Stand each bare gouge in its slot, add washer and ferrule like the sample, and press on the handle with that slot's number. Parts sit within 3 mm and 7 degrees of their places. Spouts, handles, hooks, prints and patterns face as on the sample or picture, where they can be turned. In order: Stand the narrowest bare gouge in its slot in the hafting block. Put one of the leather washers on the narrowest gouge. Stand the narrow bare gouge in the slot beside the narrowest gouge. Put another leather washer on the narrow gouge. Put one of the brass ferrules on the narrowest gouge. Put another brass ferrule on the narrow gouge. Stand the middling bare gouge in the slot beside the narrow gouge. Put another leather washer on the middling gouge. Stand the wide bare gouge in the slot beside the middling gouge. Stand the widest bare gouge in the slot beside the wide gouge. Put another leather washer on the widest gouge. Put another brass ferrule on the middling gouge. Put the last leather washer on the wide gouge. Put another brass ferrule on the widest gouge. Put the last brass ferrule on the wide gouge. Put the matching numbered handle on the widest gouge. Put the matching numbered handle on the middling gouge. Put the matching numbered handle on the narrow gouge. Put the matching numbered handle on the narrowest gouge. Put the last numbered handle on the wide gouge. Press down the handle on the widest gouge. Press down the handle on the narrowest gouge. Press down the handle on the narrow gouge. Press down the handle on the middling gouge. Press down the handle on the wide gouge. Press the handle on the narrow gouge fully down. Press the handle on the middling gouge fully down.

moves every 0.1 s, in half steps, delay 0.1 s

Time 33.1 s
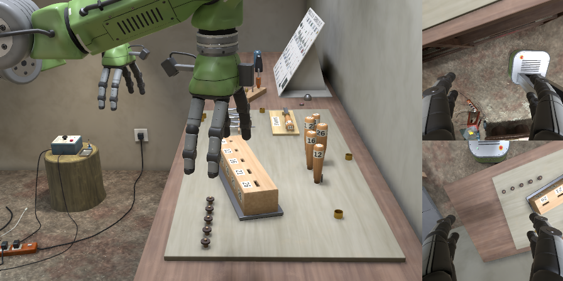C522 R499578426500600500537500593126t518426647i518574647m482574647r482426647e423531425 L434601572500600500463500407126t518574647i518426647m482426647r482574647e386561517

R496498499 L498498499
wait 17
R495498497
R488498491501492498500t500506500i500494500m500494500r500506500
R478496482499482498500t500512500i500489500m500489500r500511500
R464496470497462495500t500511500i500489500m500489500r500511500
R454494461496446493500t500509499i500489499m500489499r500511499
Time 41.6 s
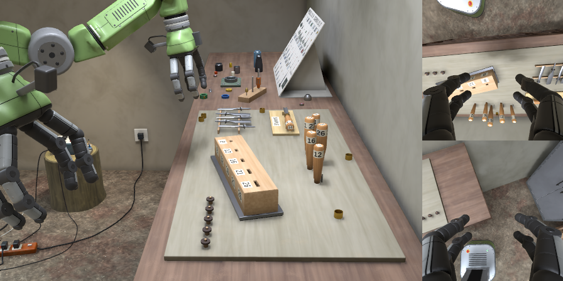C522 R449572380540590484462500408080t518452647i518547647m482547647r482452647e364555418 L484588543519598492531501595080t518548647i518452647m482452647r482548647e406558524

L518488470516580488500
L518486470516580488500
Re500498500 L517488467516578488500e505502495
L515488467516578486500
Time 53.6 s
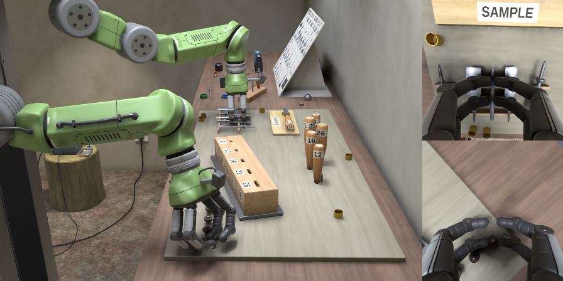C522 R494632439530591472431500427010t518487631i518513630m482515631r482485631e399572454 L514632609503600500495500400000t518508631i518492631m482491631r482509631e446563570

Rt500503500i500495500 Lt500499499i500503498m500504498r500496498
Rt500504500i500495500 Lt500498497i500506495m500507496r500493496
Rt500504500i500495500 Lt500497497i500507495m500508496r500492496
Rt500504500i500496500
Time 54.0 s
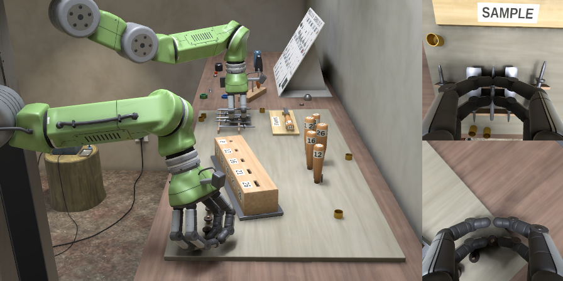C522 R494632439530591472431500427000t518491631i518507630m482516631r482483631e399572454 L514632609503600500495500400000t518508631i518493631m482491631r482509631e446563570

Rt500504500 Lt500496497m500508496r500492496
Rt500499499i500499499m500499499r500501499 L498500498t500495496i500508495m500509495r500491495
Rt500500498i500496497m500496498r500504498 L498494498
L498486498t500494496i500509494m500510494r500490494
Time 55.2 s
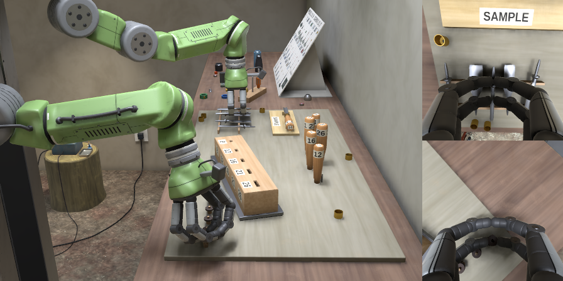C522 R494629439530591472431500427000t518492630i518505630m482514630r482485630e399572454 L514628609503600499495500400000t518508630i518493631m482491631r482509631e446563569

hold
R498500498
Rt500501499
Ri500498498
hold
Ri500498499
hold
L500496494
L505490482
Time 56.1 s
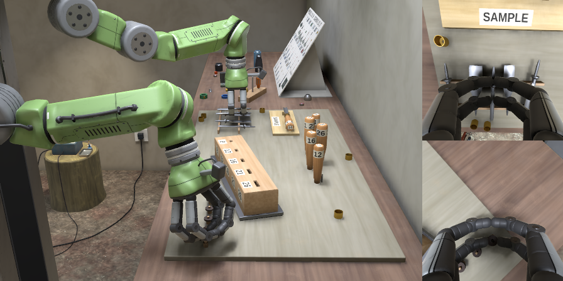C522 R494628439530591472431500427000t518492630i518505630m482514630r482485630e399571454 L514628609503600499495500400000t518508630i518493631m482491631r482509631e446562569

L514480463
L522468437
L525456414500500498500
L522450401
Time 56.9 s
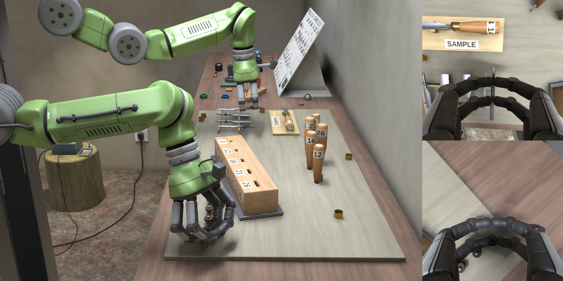C522 R495628439529591472431500427000t518492630i518505630m482514630r482485630e399571454 L521615581514599503497503400000t518508630i518493631m482491631r482509631e438563559

L496498500500500500500
L502514536
Rt500501499i500498498
hold
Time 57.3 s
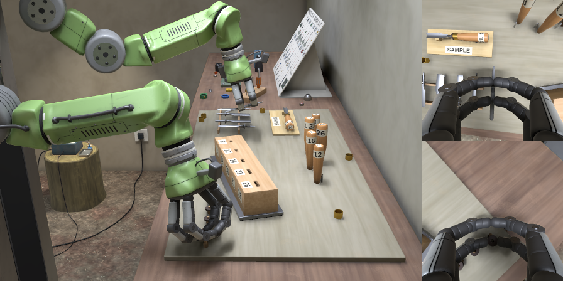C522 R494628439530591472431500427000t518492630i518505630m482514630r482485630e399571454 L520612576525597505499505400000t518508630i518493631m482491631r482509631e431565556

hold
Ri500498499
hold
hold
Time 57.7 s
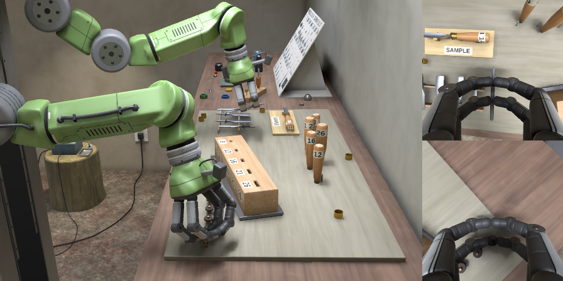C522 R494628439530591472431500427000t518492630i518505630m482514630r482485630e399571454 L521612576524597505499505400000t518508630i518493631m482491631r482509631e431565556

hold
hold
hold
hold
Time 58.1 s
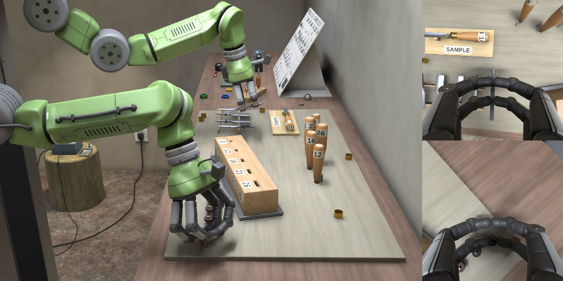C522 R494628439530591472431500427000t518492630i518505630m482514630r482485630e399571454 L521613576524597505499505400000t518508630i518493631m482491631r482509631e432565556

hold
L503494488
L510490471
Rt500502499 L517484445
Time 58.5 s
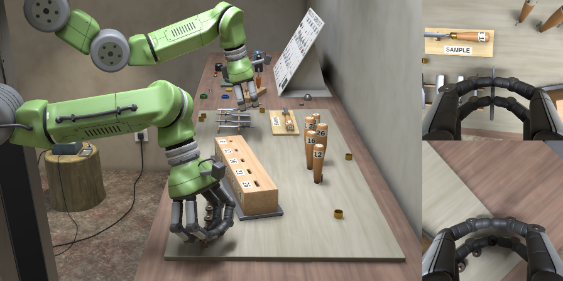C522 R494628439530591472431500427000t518492630i518505630m482514630r482485630e399571454 L521612576524597505499505400000t518508630i518493631m482491631r482509631e432565556

L517478421500500496500
L509474411503496478500
Rt500502500 L495474414505494456500
Rt500501500 L480478425506492438500
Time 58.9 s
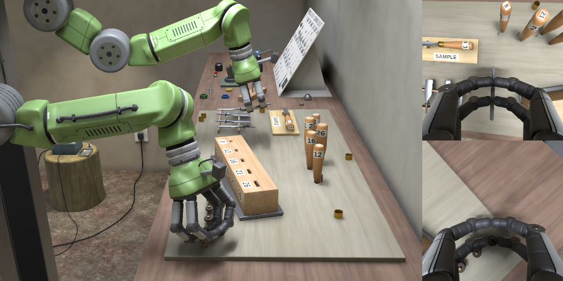C522 R495628439529591472431500427000t518492630i518505630m482514630r482485630e399571454 L525608559534594507501507400000t518508630i518493631m482491631r482509631e425567553

L470480436506490428500
Rt500501499 L467482444505490422500
L465486450505492420500
L463490456503496422500i500510493m500510495r500490495
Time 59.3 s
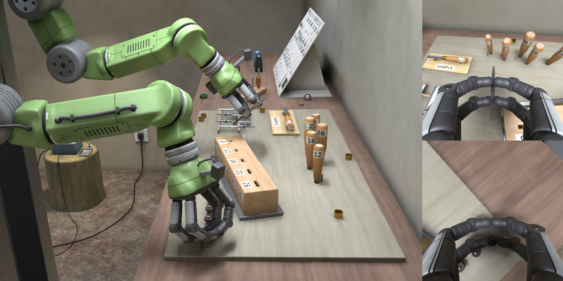C522 R494628439530591472431500427000t518492630i518505630m482514630r482485630e399571454 L521603547574566516513509401000t518508630i518493631m482491631r482509631e398572559

L463492458502498428500
L459492458502498432500
Rt500502499i500497499 L453490459502500432500
L454488465503502444500
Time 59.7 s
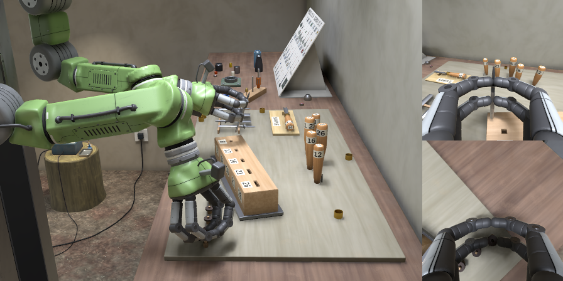C522 R494628439530591472431500427000t518492630i518505630m482514630r482485630e399571454 L514600540594528519519504402000t518508630i518493631m482491631r482509631e392574570

L464490474502502462500
Rt500501499i500498499 L479494487501500480500
hold
L498498500500500498500
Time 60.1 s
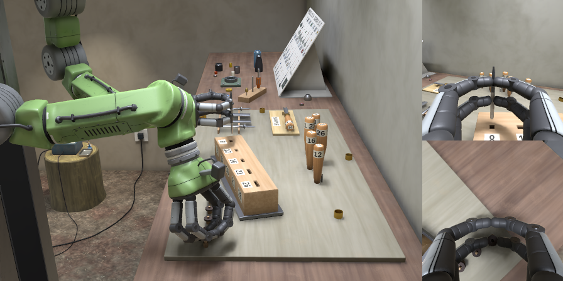C522 R494628439530591472431500427000t518492630i518505630m482514630r482485630e399571454 L507597534598499518518499402000t518508630i518493631m482491631r482509631e396576577

hold
L498500500
L498508500500498500500
L500516500500498502500
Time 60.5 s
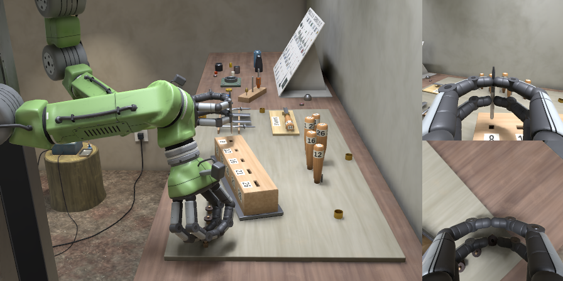C522 R494628439530591472431500427000t518492630i518505630m482514630r482485630e399571454 L507597534598499518518499402000t518508630i518493631m482491631r482509631e396576577

L500522500500498504500
L500520500
L500518500
Rt500502499 L500514500
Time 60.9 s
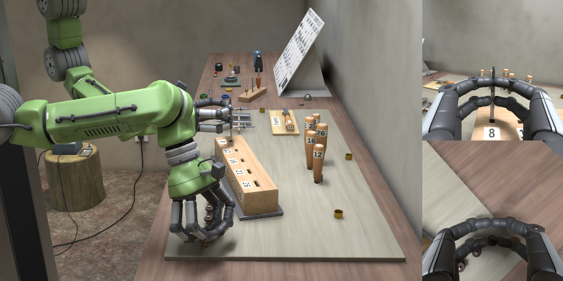C522 R494628439530591472431500427000t518492630i518505630m482514630r482485630e399571454 L507602534598500519519500402000t518508630i518493631m482491631r482509631e397577576

L500512500
L498512500
hold
hold
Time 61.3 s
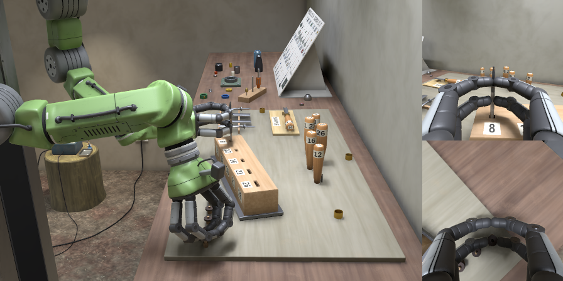C522 R494628439530591472431500427000t518492630i518505630m482514630r482485630e399571454 L507605534598501519519500402000t518508630i518493631m482491631r482509631e398577576

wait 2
L500500500
R500496502
R502488508
R505476520500498500500
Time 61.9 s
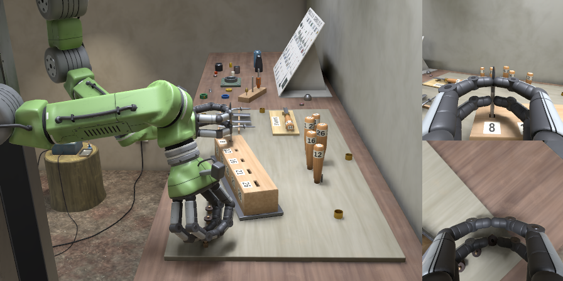C522 R494628439530591472431500427000t518492630i518505630m482514630r482485630e399571454 L507605534598501519519500402000t518508631i518493631m482491631r482509631e398577576

R511466545500496500500t500501499
R518460569500496500500
R523458587500494500500
R528460595500492502500
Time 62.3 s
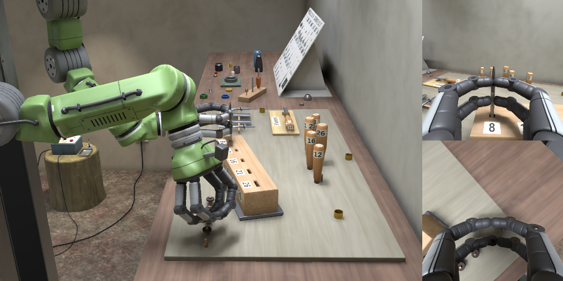C522 R497622448531591473433500426000t518492630i518505630m482514630r482485630e402571453 L507605534598501519519500402000t518508630i518493631m482491631r482509631e398577576

R528462599502490502500 Lt500494495i500509494
R528464601502490500500
R526466601502490500500
R526466599502488500500
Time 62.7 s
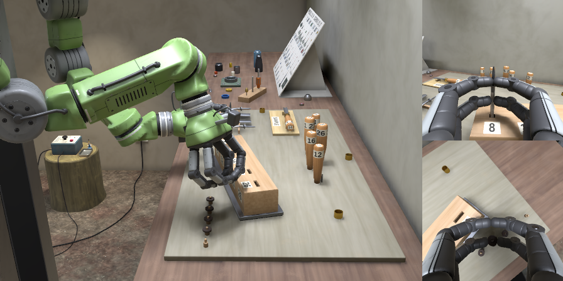C522 R502614468532591474438500422000t518491630i518505630m482514630r482485630e412569454 L507605534598501519519500402000t518508630i518493631m482491631r482509631e398577576

R528466599502488500500
R528470599500488500500
R528470601500490500500t500502499
R526470601502490500500
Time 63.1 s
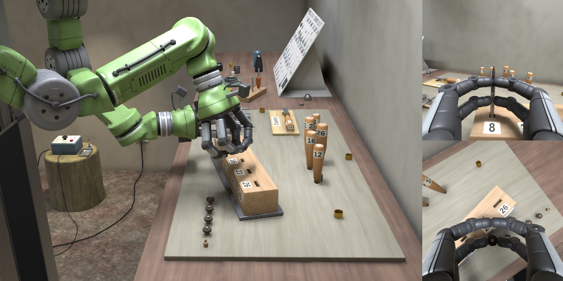C522 R508607488534591477444500417000t518491630i518505630m482514630r482485630e424567462 L507605534598501520520500402000t518508630i518493631m482491631r482509631e398577576

R526468601502490500500
R526470599502490500500
R526472593502492500500
R521476579502494500500
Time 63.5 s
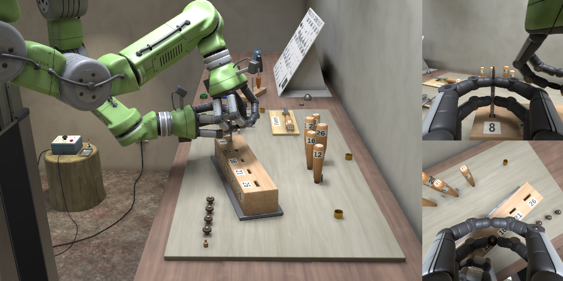C522 R515600512535591479451499413000t518492630i518505630m482514630r482485630e438560477 L507605534598501520520499402000t518508630i518493631m482491631r482510631e398577576

R513482555
R508490532
R503496512
hold
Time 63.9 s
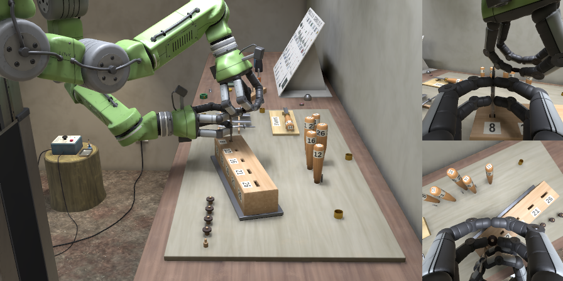C522 R518597523535591480452500412000t518492630i518505630m482514630r482485630e442557483 L507605534598501519519499402000t518508630i518493631m482491631r482510631e398577576

R498498498
hold
hold
L500508500
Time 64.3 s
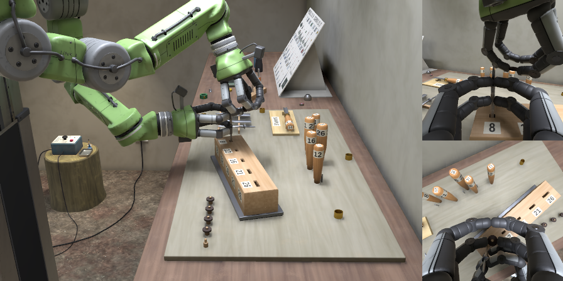C522 R518597523536591481452500412000t518492630i518505630m482514630r482485630e442557483 L507605534598501519519499402000t518508630i518493631m482491631r482510631e398577576

L500516500
L500522500
L500526500
L500526500
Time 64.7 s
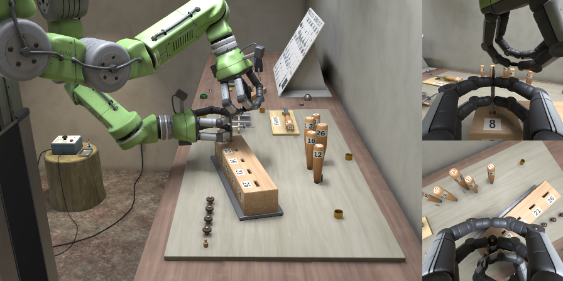C522 R518597523536591481452500412000t518492630i518505630m482514630r482485630e441557483 L507608534598501519519499402000t518508630i518493631m482491631r482510631e399578575

L500522500
L500512500
R498500500 Lt500495497i500507496m500507496r500492496
R488500509 Lt500498499i500502499m500503499r500497499
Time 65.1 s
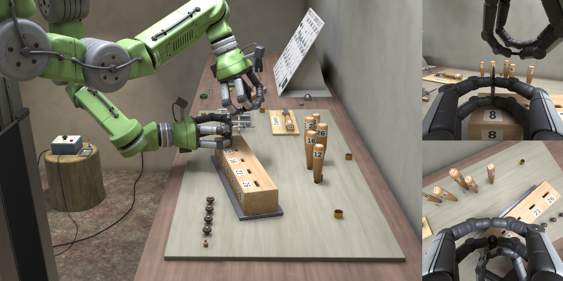C522 R518597523536591481452500412000t518492630i518505630m482514630r482485630e441557483 L507612534598501519519499402000t518508630i518493631m482491631r482510631e400578574

R479500519 L500500500t500501500i500499500m500499500r500501500
R466502534 Lt500502500
R460506540 Lt500503500i500498500m500497500r500502500
R470510530 L490498499t500503500i500497500m500497500r500503500
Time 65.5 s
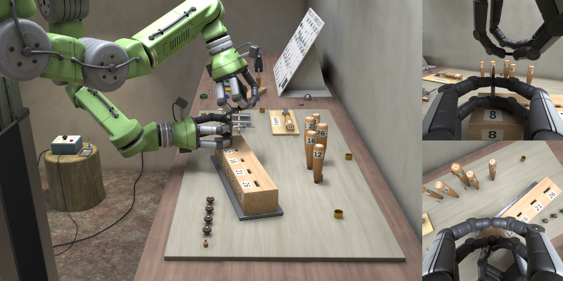C522 R514598527536591481452500412000t518492630i518505630m482514630r482485630e440557484 L507612534598501519519499402000t518509630i518492631m482491631r482510631e399578574

R485514513 L478496495t500505500i500493500m500494500r500506500
R494516502t500501499 L467492492m500496500r500504500
R498516498 L458490494i500496500r500502500
R498516496 L445486513
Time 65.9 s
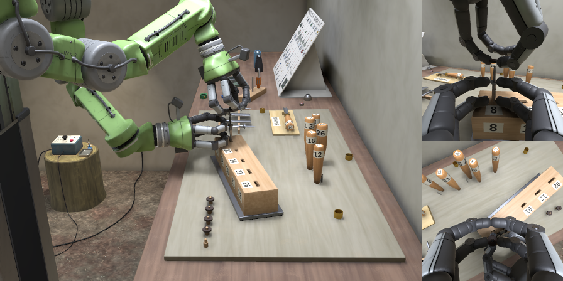C522 R510601531536591480452500412000t518492630i518505630m482514630r482485630e439558486 L503611534598501519519499402011t518514630i518487631m482486631r482515631e400578577

R498518498 L438480532
R498524498 L437474554
R498524500 L444470569
R498522498 L454472573
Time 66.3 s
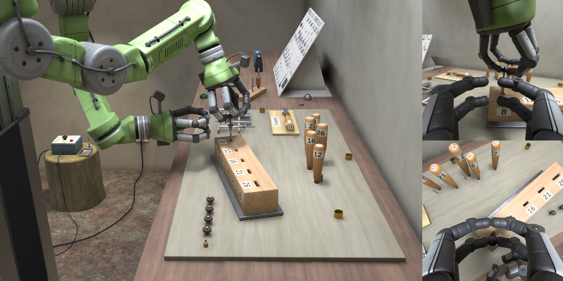C522 R510605531536591481452500412000t518491630i518505630m482514630r482485630e438560485 L490607542598501519519499402013t518515630i518486631m482486631r482515631e400570594

R498518498 L464476566
R500510496 L475482548
L484488529
L493492510
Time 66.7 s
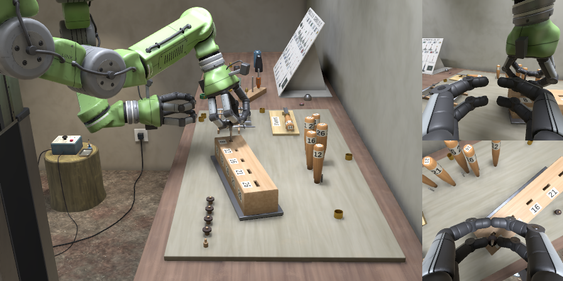C522 R510609531536591481452500412000t518491630i518505630m482514630r482485630e438561485 L484603554598501519519499402013t518515630i518486631m482486631r482515631e400562605

hold
hold
L498500498
Rt500502500
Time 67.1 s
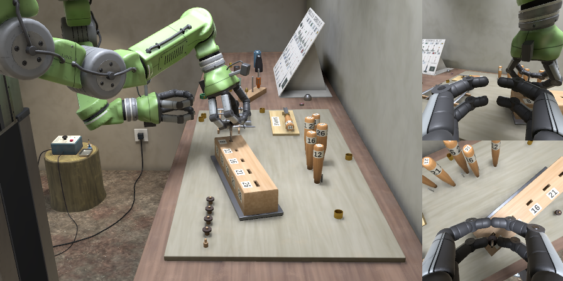C522 R510609531536591481452500412000t518491630i518505630m482514630r482485630e438561485 L483602555598501519519499402013t518515630i518486631m482486631r482515631e400562605

Rt500499500i500502499m500499499r500501499
R498498498t500493501i500509500m500503500r500498500
Rt500489502i500514501m500505501r500496501
R498496498t500491500i500513501m500505501r500496501
R498486498
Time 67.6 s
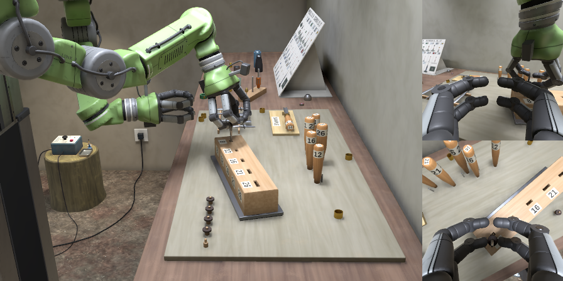C522 R510609531536591481452500412010t518486631i518511630m482517630r482483630e438561485 L483602555598501519519499402013t518515630i518486631m482486631r482515631e400562605

R498474498
R498464498i500501500
R498454496500502500500
R495444484500508500500
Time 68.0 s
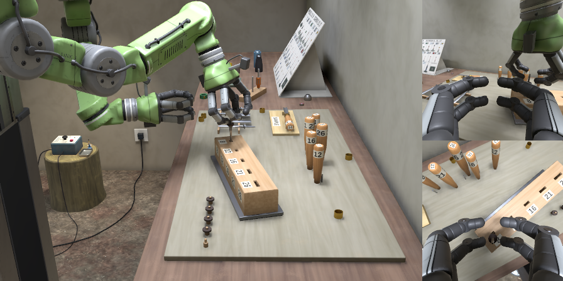C522 R510604531536591481452500412023t518481630i518519631m482520631r482481631e438560485 L483602555598501519519499402013t518515630i518486631m482486631r482515631e400562605

R492438468502514502500
R487452447502520502500
R482472427502524502500
R479496413500528504500
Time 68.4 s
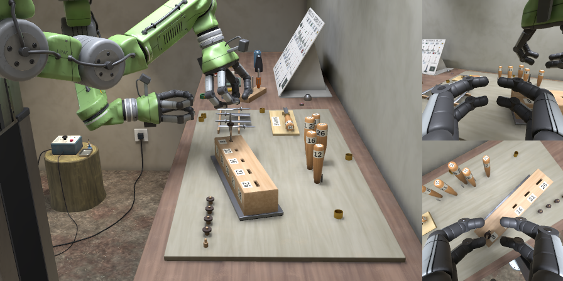C522 R508593523533592479443501418023t518481630i518519631m482520631r482480631e437556481 L483602555598501519519499402013t518515630i518486631m482486631r482515631e400562605

R478514407500532504500
R479526411500534504500
R479532415500534502500
R481534419500534502500
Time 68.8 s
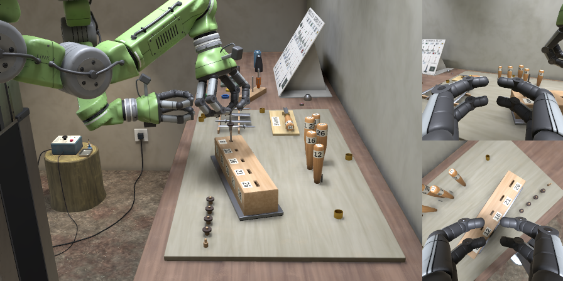C522 R504595507526593474428501430023t518481630i518519631m482520631r482480631e433558474 L483602555598501519519500402013t518515630i518486631m482486631r482515631e400562605

R481538419498536502500
R481540421498536500500
R481540421498534500500
R481542421496534500500
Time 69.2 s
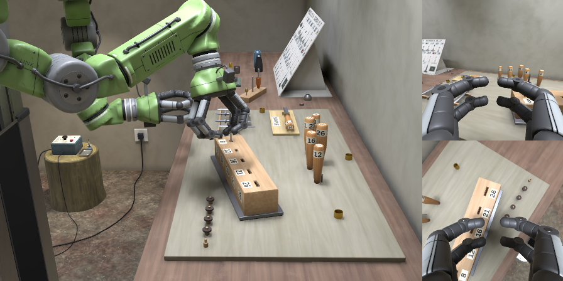C522 R501602491519593469413500450023t518481630i518519631m482520631r482480631e429562466 L483602555598501519519499402013t518515630i518486631m482486631r482515631e400562605

R481544419496534500500
R481548417496532498500
R479550417496528498500
R479548419496524498500
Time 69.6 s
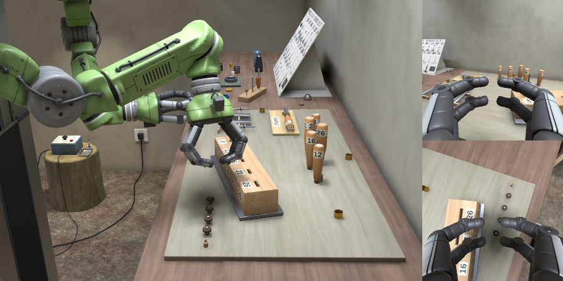C522 R497612474511592463404500472023t518481630i518519631m482520631r482480631e424567460 L483602555598501519519499402013t518515630i518486631m482486631r482515631e400562605

R482544425496522498500
R487534443498514500500
R490522463498508500500
R495510482
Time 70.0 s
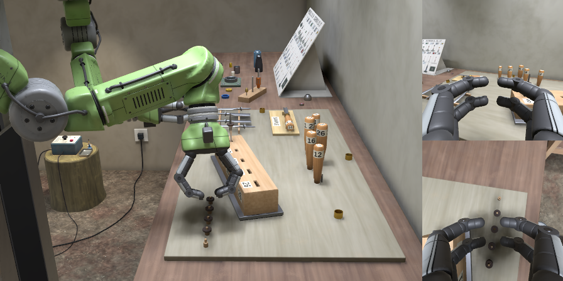C522 R493621459505592460401500487023t518481630i518519631m482520631r482480631e418571456 L483602555598501519519500402013t518515630i518486631m482486631r482515631e400562605

hold
hold
hold
hold
